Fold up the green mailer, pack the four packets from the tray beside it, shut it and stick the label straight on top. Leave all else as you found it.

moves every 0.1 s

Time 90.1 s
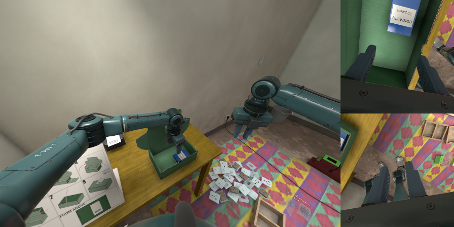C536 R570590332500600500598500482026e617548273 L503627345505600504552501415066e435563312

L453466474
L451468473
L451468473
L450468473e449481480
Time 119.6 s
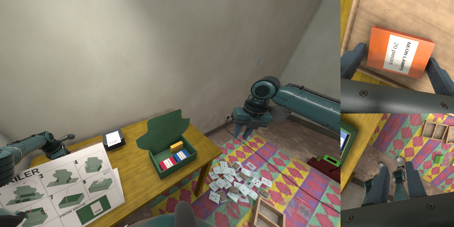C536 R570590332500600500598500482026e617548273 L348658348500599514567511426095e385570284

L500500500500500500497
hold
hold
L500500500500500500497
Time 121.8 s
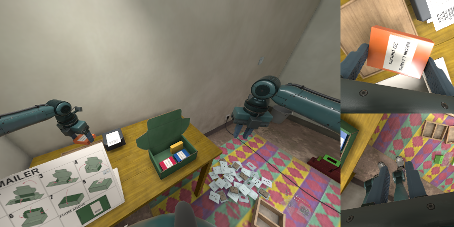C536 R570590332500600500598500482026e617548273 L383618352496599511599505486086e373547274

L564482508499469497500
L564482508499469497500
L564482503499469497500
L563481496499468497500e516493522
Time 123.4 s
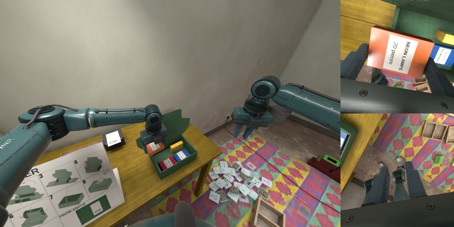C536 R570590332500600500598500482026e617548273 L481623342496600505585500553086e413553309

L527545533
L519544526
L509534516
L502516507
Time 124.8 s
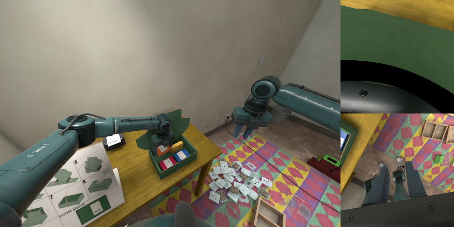C536 R570590332500600500598500482026e617548273 L489640352497600506585500553086e428563312

L500518501
L500526501
L499529501
L499527501e508511497
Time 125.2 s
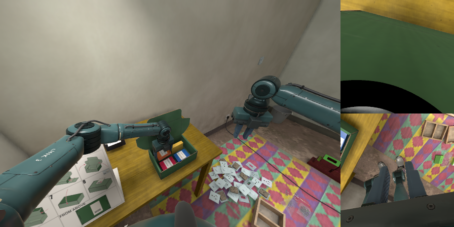C536 R570590332500600500598500482026e617548273 L488651352496600506585500553086e431568310

L499523500
L501516500
L500511500
hold
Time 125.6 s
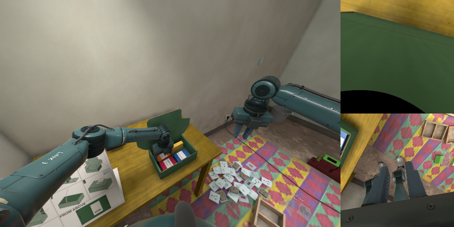C536 R570590332500600500598500482026e617548273 L488658352496600506585500553086e434572309

hold
hold
L500501500500500500507
hold
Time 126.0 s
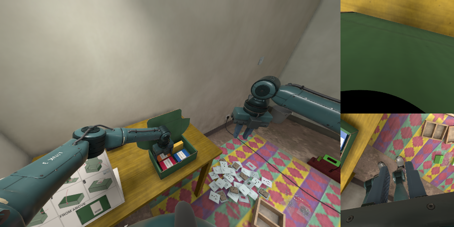C536 R570590332500600500598500482026e617548273 L488658352496600506585500553093e434572309

hold
hold
L500489500
L501468499
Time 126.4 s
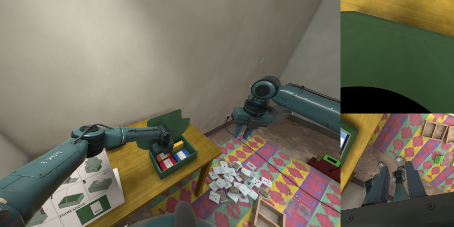C536 R570590332500600500598500482026e617548273 L488655352496600506585500553093e433571309

R500498501500497500500 L501459499
R502494504501492501500 L500465499e490480505
R502491507502489501500 L500473499e492483503
R503490507502488501500 L501475499e495486503
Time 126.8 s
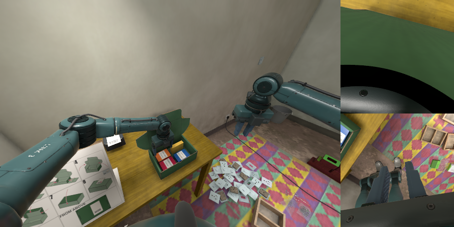C536 R571587334499600502600501494026e617548273 L489640351497600506585500553093e429563311

R503491507502487501500 L502475498
R503491507502488501500 L502475498
R502491507502488502500 L502474499
R502491507502488502500 L502475500
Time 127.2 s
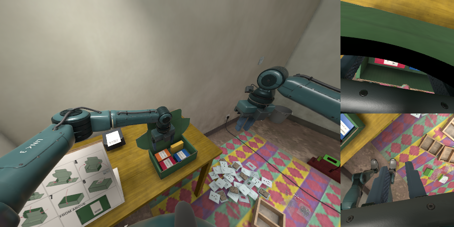C536 R572584336496600504599504511026e617546274 L489629351496600506585500553093e427557312

R502491507502488501500 L503475500
R503491507502487501500 L504475500
R503491507502487501500 L503475500
R503491507502488501500 L503475500e499485501
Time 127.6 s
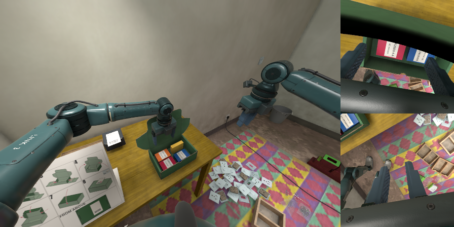C536 R573579340493600506595505532026e616545274 L491617351496600506585500553093e427553313

R502491506502488501500 L504475500
R502491506502488501500 L504475499
R502491507502488501500 L504475499
R503491507502488501500 L503475500
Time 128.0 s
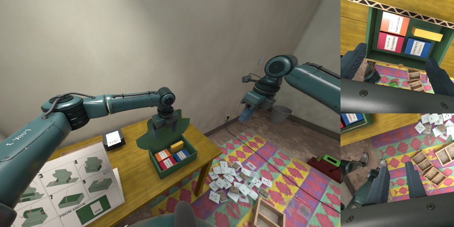C536 R574576342490599507588505547026e616544275 L492607351496600506585500553093e427547314

R503491507502488501500 L504475500500504500500
R503491507502488501500 L504475500500512500500
R502491507502488501500 L504475500500520500500
R502491507502488501500 L504475500500528500500e501485500
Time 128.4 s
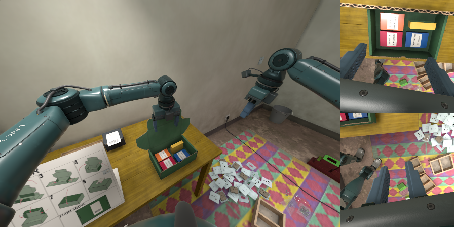C536 R575571346487599507576505565026e615543277 L494595351498600507595500532093e428542314

R502491507502488501500 L503475500500533500500
R503491507502488501500 L503475501500535500500
R503491507502488501500 L503475502500535500500
R502491507502488502500 L503476504500535500500
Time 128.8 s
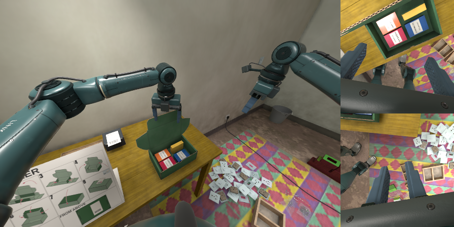C536 R576567349483598507562505578026e613541279 L495584351502600507598500480093e427537314

R502491507502487502500 L503476506500535500500
R503491507502487501500 L503477509500534500500e507488500
R503491506502488501500 L502478511500534500500
R502491507502488501500 L501478513500535501500
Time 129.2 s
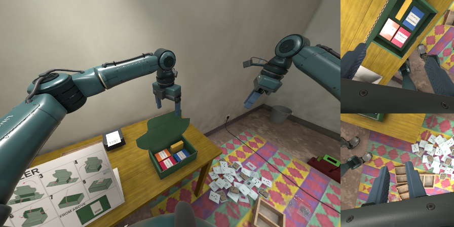C536 R577563352479598507546504589026e611540281 L496574356505600506575500434093e430532313

R502491507502488501500 L501479514500535501500
R503491507502488501500 L501480515500535500500
R503491507502488501500 L501480515500535500500
R503491507502488501500 L501480515500535500500
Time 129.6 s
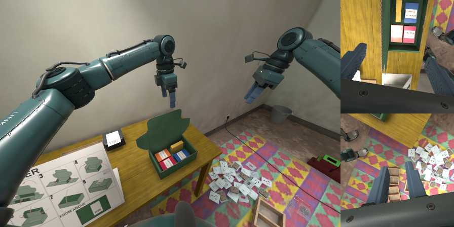C536 R578559355476597505528502596026e607537284 L497564362507600502531500405093e437529314

R502491507502488501500 L501480515500535500500
R502491507502488501500 L501480516500535500500
R502493505501491501500 L501485512501527500500
R501497502500496500500 L501493505501513500500
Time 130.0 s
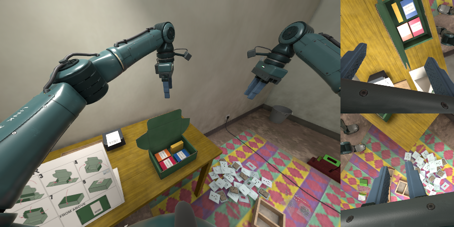C536 R579556357474597503513500599026e603534287 L497557368507600499487500401093e447525313

hold
R500500500
hold
hold
hold
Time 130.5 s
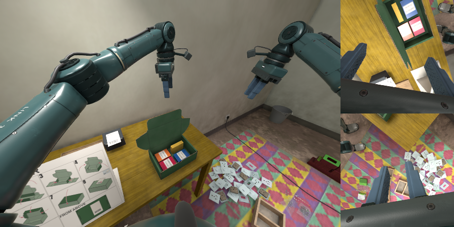C536 R579556357475597503513500599026e603534287 L497557368507600499486500401093e448525313

R500499500
R501499500
hold
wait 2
B500499502
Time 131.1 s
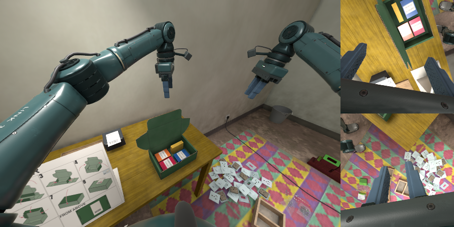C536 R579555357475597503513500599026e603534287 L497557368507600499487500401093e448525313

B500495508
B500490518
B500485527
B500480536
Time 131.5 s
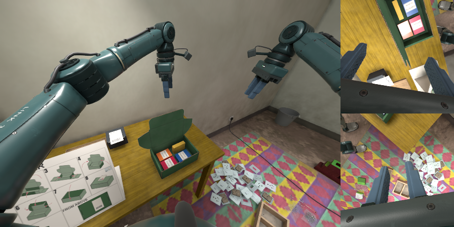C536 R579555357475597503513500599026e603534287 L497557368507600499487500401093e448525313

B501476543
B501472550
B501469555
B501467560
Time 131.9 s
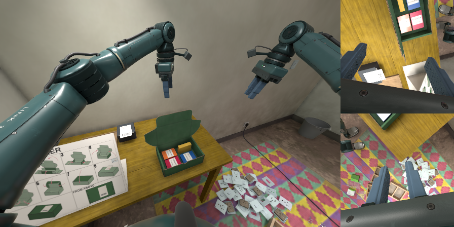C536 R579555357475597503513500599026e603534287 L497557368507600499487500401093e448525313

R500500500 B501465563
B501464565
B502464565
B502465564
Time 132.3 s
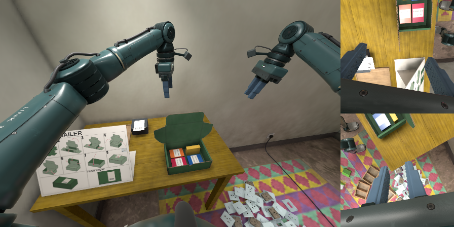C535 R579555357475597503513500599026e603534287 L497557368507600499487500401093e448525313

L500501501 B502466561
B501468558
B501471553
B501474547
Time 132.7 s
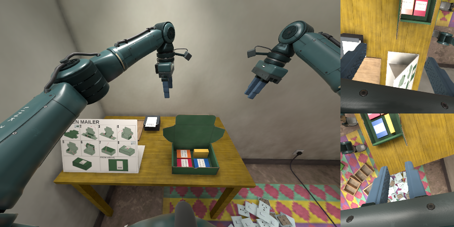C536 R579555357475597503513500599026e603534287 L497557368507600499487500401093e448525313

B500478540
L500500500 B500482532
B500487523
B500492513
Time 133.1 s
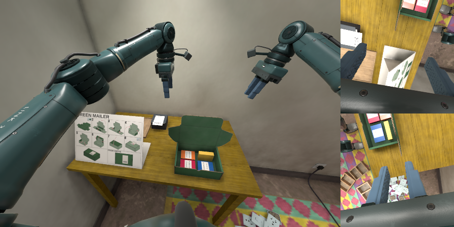C535 R579555357475597503513500599026e603534287 L497557368507600499487500401093e448525313

B500498505
hold
hold
hold
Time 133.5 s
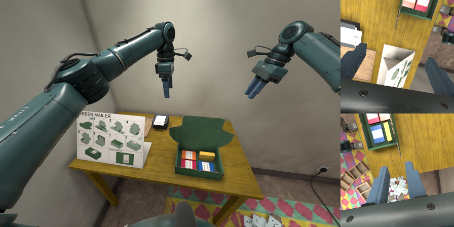C536 R579555357475597503513500599026e603534287 L497557368507600499487500401093e448525313

hold
hold
R500503500e500503500 L500503500e500503500
R500509500e500509500 L500509500e500509500
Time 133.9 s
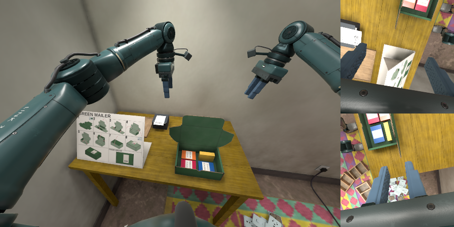C536 R579556357475597503513500599026e603534287 L497557368507600499487500401093e448525313

R500515500e500515500 L500515500e500515500
R500519500e500519500 L500520500e500519500
R500523500e500522500 L500523500e499523500
R500527500e501525499 L500527500e498525501
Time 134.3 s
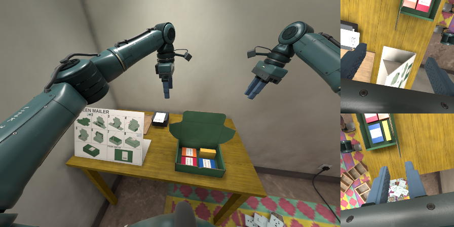C536 R579556357475597503513500599026e603534287 L497558368507600499487500401093e448525313

R500527500e501525500 L500526500e498525501
R500523500e500522500 L500523500e499522501
R500519500e500519500 L500519500e500519500
R500518500e500519500 L500518500e500519500
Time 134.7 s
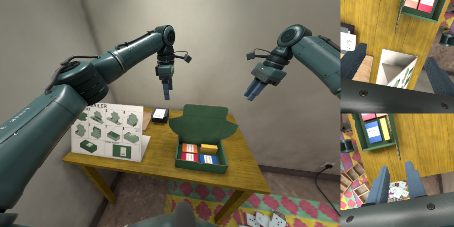C536 R579557357475597503513500599026e604535287 L497559368507600499487500401093e447526313

R500517500e499517500 L500516500e501517500
R499519500e499519500 L500518500e501518500
R499520500e500520500 L500520500e500520500
R500520500e500520500 L500521500e500521500
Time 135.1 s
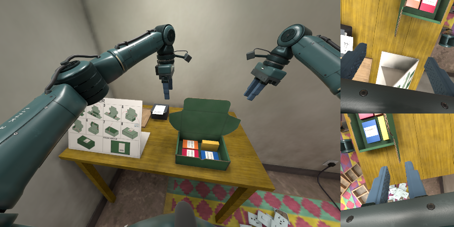C536 R579557357475597503513500599026e604535287 L497559368507600499486500401093e447526313

R501520500e500520500 L500520500e500520500
R500519500e500520500 L500519500e500519500
R500518500e500519500 L500518500e500518500
R500517500e500518500 L500518500e500518500
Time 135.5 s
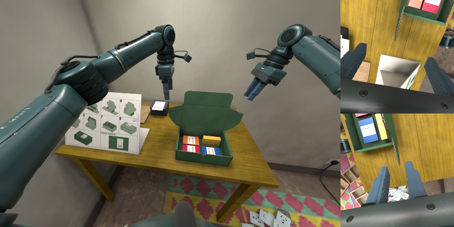C536 R579557357475597503513500599026e604535287 L497559368507600499487500401093e447526313

R500518500e500517500 L500517500e500518500
R500518500e500517500 L500517500e500517500
R500517500e500517500 L500517500e500517500
R500514500e499516500 L500515500e501516499
